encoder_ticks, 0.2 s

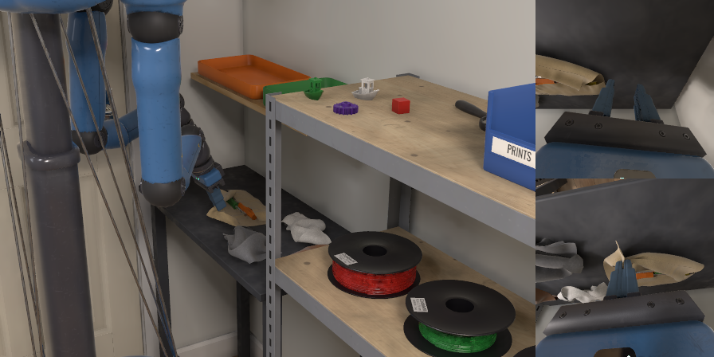R joints -54 -8 106 -18 -84 52, 342 36 62, 38 1 -93, -3 100 0, 2. L joints 22 -13 114 14 -84 -40, 412 293 81, 35 -12 -93, 31 95 0, 36. Torso joints 723. Base. Camera -527 -1724 899, 47 81 -36, 86 -50 0
1429,1958,3250,1849,1088,2643,2,2301,1900,3343,2207,1093,1593,36,723,0,0,2048

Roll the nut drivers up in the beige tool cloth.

1397,1936,3238,1843,1115,2673,3,2312,1883,3356,2214,1094,1574,36,723,0,0,2048
